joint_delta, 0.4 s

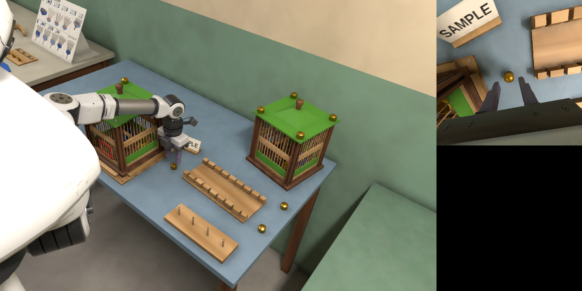R joints -63 89 107 79 88 73 -15, 773 247 50, 0 0 -100, -2 -100 0, 39. Torso joints 675. Base. Camera 100 -441 889, 63 46 -63, 63 -77 7

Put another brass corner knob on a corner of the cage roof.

R511472519475517476506500 B500500500
